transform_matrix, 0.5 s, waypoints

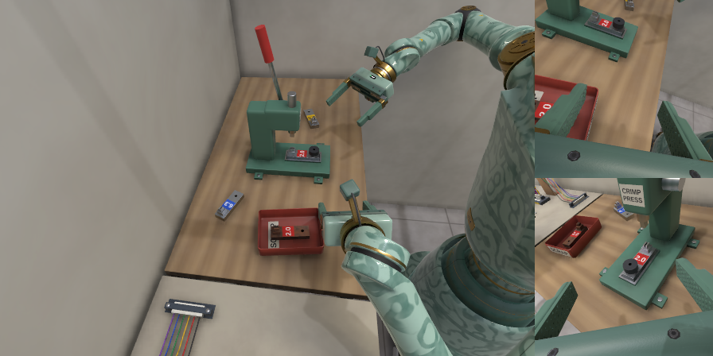R 497 -185 144, 61 66 -44, 74 -68 -1, 110. L 475 136 133, 20 -82 -54, -97 -24 0, 80. Base. Camera 505 524 645, 21 -64 -74, -97 -24 -7
right matrix: 0.300 0.736 0.607 0.497 0.317 -0.677 0.664 -0.185 0.900 -0.006 -0.436 0.144; gripper: 0.110
left matrix: 0.134 -0.970 0.201 0.475 -0.526 -0.242 -0.815 0.136 0.840 0.004 -0.543 0.133; gripper: 0.080
base: 0.000 0.000 0.000

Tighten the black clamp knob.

done
